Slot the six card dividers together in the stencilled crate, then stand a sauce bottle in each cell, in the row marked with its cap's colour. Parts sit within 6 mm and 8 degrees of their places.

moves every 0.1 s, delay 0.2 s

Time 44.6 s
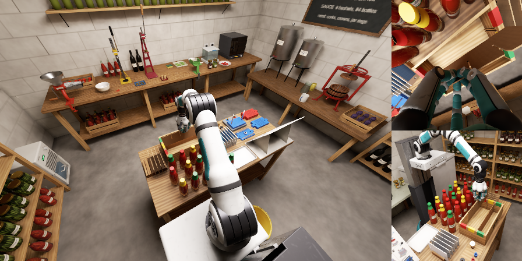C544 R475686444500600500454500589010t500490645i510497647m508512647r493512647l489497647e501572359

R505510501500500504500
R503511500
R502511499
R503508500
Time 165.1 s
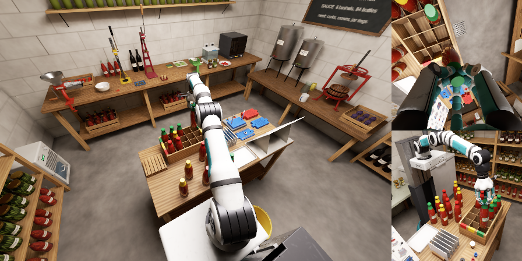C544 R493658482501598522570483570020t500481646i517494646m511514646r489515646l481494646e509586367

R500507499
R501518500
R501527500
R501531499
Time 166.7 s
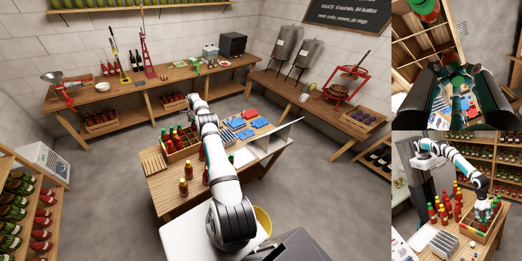C544 R493693483501598522570484570024t500479647i519494647m512516648r488516647l479493647e508604372

Rt500495499i505498499m503505499r497505499l496499499
R501498498t500494500i506498499m504505499r497505500l495499500
R501495498t500497500i505499500m502503500r499502500l498500500
R501487498t500497501i504499501m502503501r498503501l497499501
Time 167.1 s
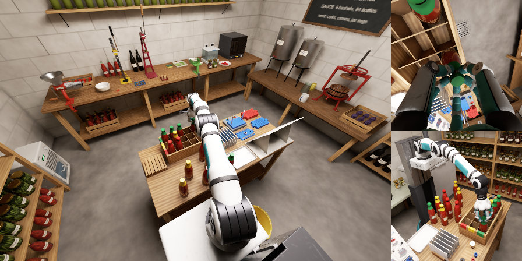C544 R493694483501598522570484570031t500476646i522492646m513518646r486519646l477493646e508604372

R501478498t500499501i502500501
R502468497
R504465494
R509471487
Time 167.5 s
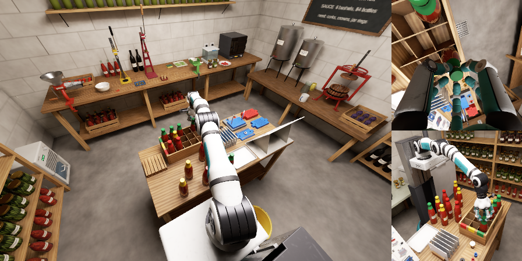C544 R493688482501598522570484570038t500472647i526491647m516522647r484522647l474492647e509598371

R516483477
R524492467499500500500
R529497460
R532499455
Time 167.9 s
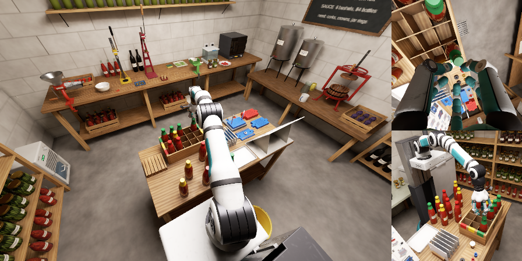C544 R497678477501598522570484570039t500472647i526491647m516522647r484522647l474492647e511585367

R534500453499500500500
R534500453
R534501453498500501500
R534501454
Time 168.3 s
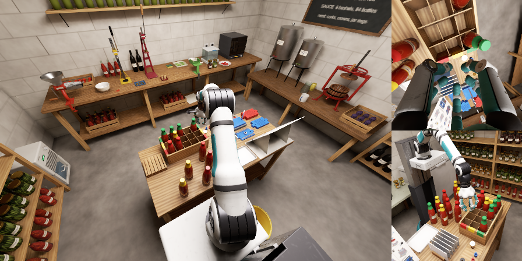C544 R511678457501598521570484570039t500472647i526491647m516522647r484522647l474492647e518562355

R534501454
R534500453499500500500
R534500453
R534500454498500500500
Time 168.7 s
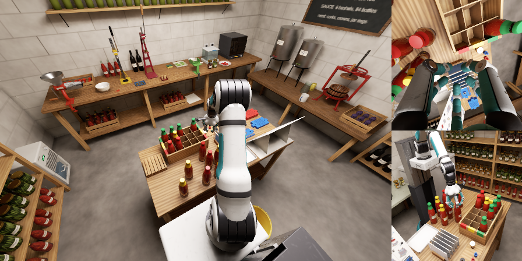C544 R525678438499598520570486570039t500472647i526491647m516522647r484522647l474492647e525550345

R534500454
R534500454
R534501453499500500500
R533502455
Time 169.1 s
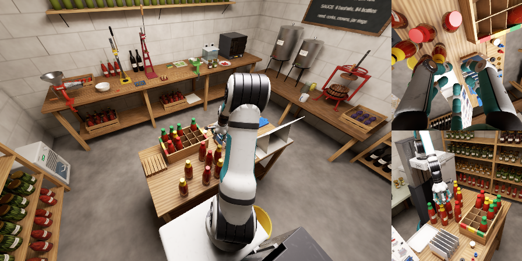C544 R538679421499598519570487570039t500472647i526491647m516522647r484522647l474492647e529545338

R532503457499500501500
R525506465
R517510476
R509508487
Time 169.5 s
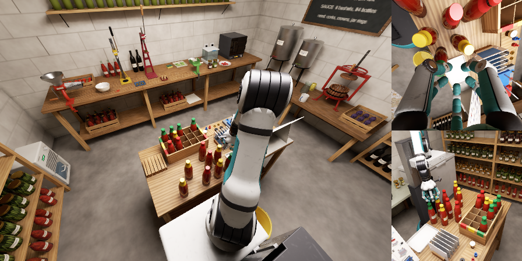C544 R552680402498598518570488570039t500472647i526491647m516522647r484522647l474492647e535539329

hold
R501500499
hold
hold
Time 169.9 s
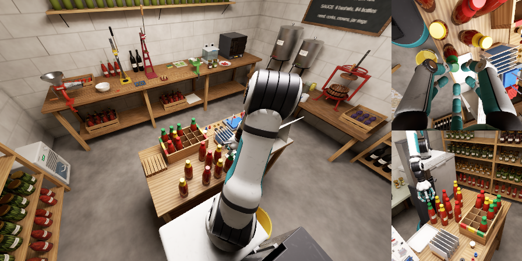C544 R557683396498598518570489570039t500472647i526491647m516522647r484522647l474492647e537539327

hold
hold
R499499500
hold
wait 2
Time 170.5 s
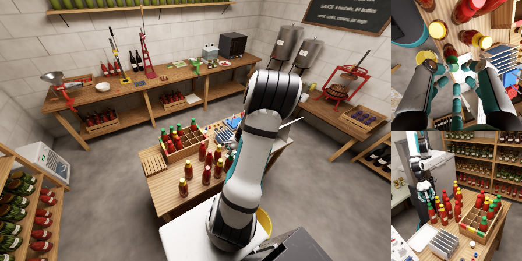C544 R556683396498598518570489570039t500472647i526491647m516522647r484522647l474492647e537539328

R501515499
R502529500
R502530500
R501522499t500503500i498501500m499498500r501498500l503501500
R500513498t500506500i495502500m497495500r503496500l506502500
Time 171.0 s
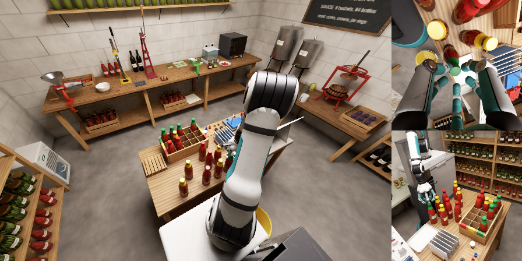C544 R557691396498598518570489570039t500472647i526491647m516522647r484522647l474492647e540544334

R499505499
R499501499t500506500i495502500m496495500r503496500l506502500
Rt500506500i495501500m496495500r503496500l506502500
Rt500506500i495501500m496495500r503496500l501500500
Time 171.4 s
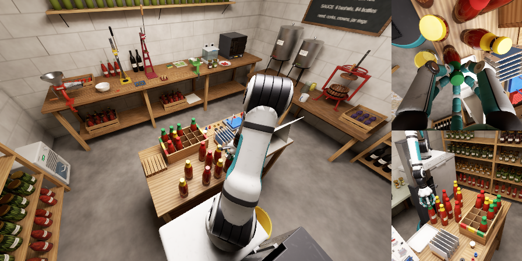C544 R557696396498598518570489570030t500478647i522493647m514518647r486519647l478493647e541546337

Rt500500499i495501500m499499499r503495500l501500499
Rt500503498i498501499m498497498r502498499l504501498
Rt500513493i486505491m490486490r509488491l518505490
Rt500523487i474509481m483476481r517478481l530509480
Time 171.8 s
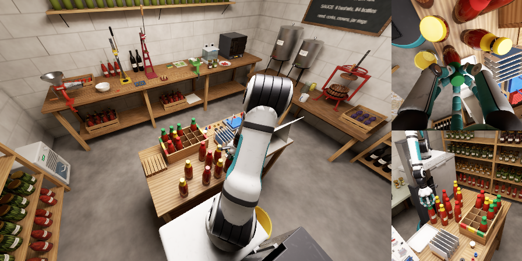C544 R557696396498598518570489570025t500479648i519494648m512516648r488516648l479494648e541546337

Rt500528482i466511473m478470472r521471473l537512472
R500497500i467510474l536511473
R500487500m478470473l535510474
R500475500i468510475
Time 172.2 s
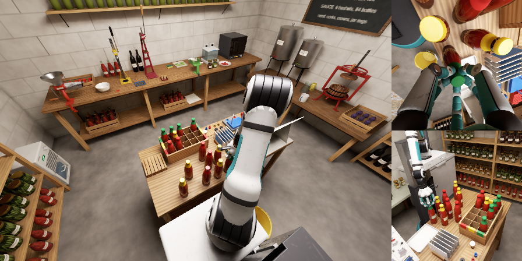C544 R557696396498598518570489570021t500482646i517495646m511515647r489516646l482495646e541546337

R499460500
R497447500
R496440501
R496440502
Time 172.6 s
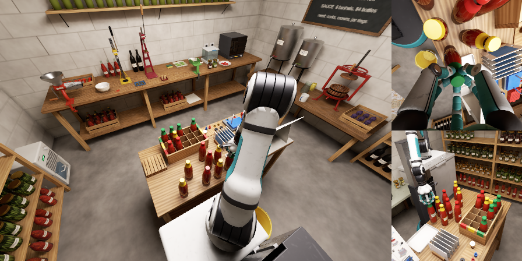C544 R557687396498598518570489570021t500482646i517494646m511515646r489515646l482495646e538541331

R496441503
R496441504
R494442505
R493444507
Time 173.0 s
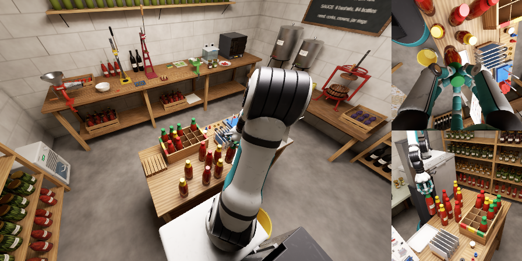C544 R555660398498598518570488570021t500482646i517494646m511515646r489515646l482495647e531531311

R490453510
R485465514
R477480523499500500500
R469490531
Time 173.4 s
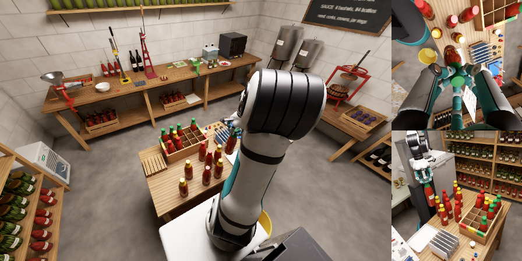C544 R552641401498598518570488570021t500482646i517494646m511515646r489515646l482495646e528529305

R463496537
R460498539
R460499539
R460500538
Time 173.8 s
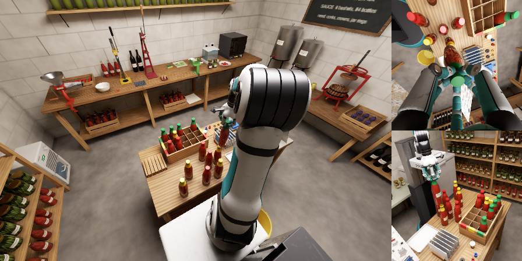C544 R540636413499599517570489570021t500482646i517494646m511515646r489515646l482495647e526531311

R460501538
R460502537500500501500
R461502538r519471474l535509474
R461503538
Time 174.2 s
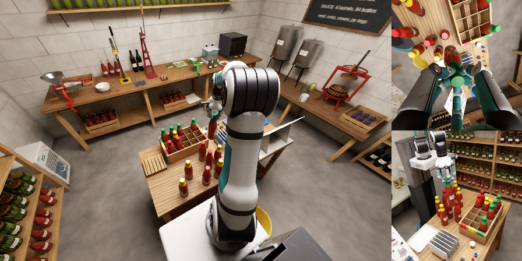C544 R520637432499599516570489570020t500482646i517494646m511515646r489515646l482495647e521539329

R461503538
R461503538500500500500
R460502538
R461503538
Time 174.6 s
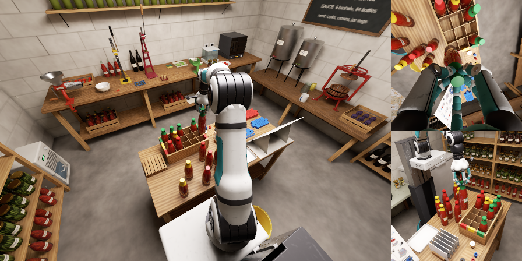C544 R506640447498599516570490571020t500482646i517494646m511515646r489515646l482495647e517546340

R464502535
R468501532
R472502527
R476507523
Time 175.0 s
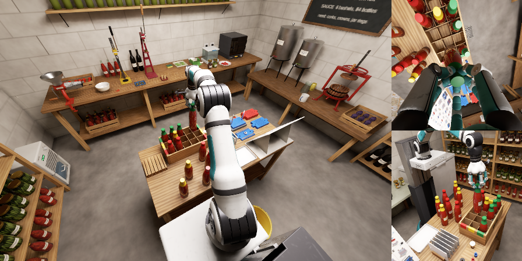C544 R489642463499599515570491571020t500482646i517494646m511515646r489515646l482495647e509563355

R483512516
R492516508
R498513502
hold
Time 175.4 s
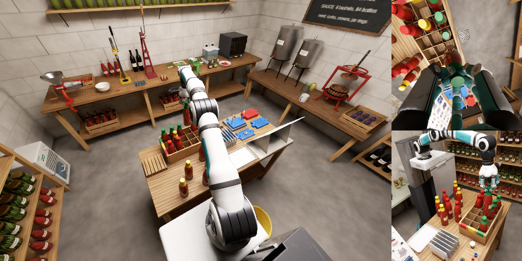C544 R479647473499599515570491571020t500482646i517494646m511515646r489515646l482495647e504582364

R500498498
Rm478472474
hold
hold
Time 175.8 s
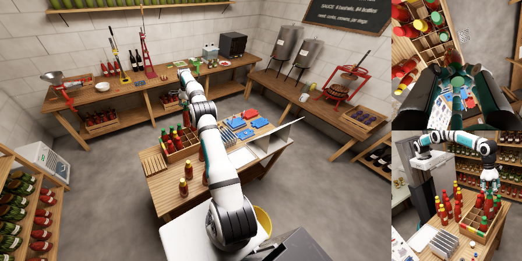C544 R478651474498599515570490571020t500482646i517494646m511515646r489515646l482495647e503584365

hold
R502496497
hold
hold
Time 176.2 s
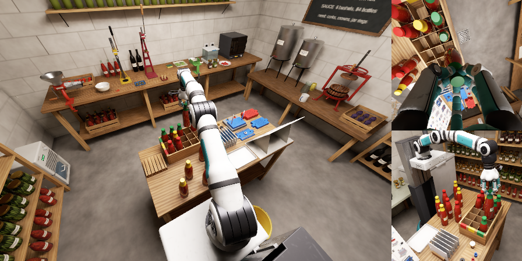C544 R478651475498599515570490571020t500482646i517495646m510515646r489515646l482495647e503584365

hold
R501507499499500500500
R501518499498500499500
R501529499
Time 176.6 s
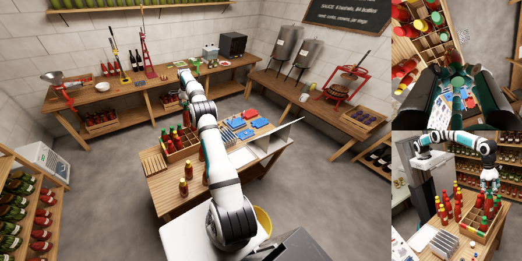C544 R478651474498599515570490571020t500482646i517495646m510515646r489515646l482495647e503585366

R500532499
R500532498
R501531497m479471474r519470473
R501535497
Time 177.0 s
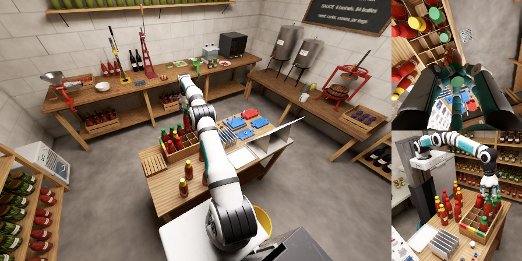C544 R478665475499599513570491571020t500482646i517495646m510515646r489515646l482495647e503591367

R501540498
R501539499
R501534499
R501525498
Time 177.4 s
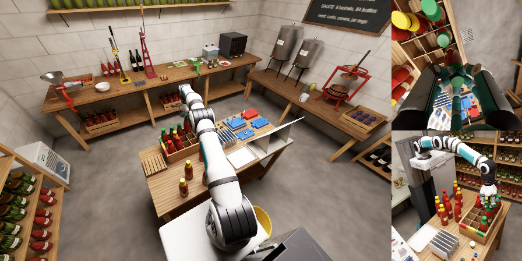C544 R478679475499599513570491571020t500482646i517495646m510515646r489515646l482495647e502596369

R500519497t500521488i475508483m484477483r515476482l528508482
R500511498t500507496i491503495m494492495r506491495l510503495
R500505498t500499500i501500500m500500501r500501500l500499500
Rm500501500l499500500
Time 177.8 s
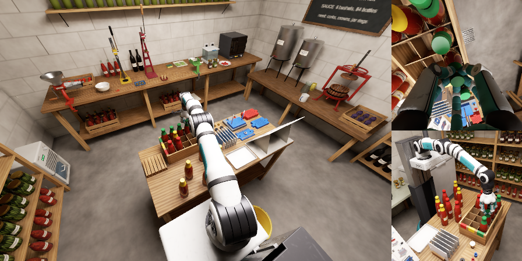C544 R478692474499599513570491571021t500482647i517495646m511515646r489515646l482494647e502603370

R501501498m500501500r500500499
Rt500500499i500500499m500500499r500500499l500500499
Rt500498499i502499499m502502499r499502499l498499499
Rt500494499i506498500m504504499r497504500l495498499
